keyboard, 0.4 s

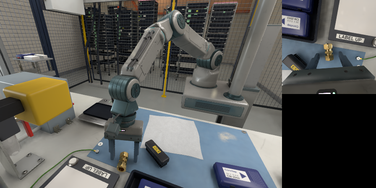R -46 359 294, -2 98 -18, -100 0 10, 65. Camera 379, 1 42 91, 100 -2 0

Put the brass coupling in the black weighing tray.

> d1 x65
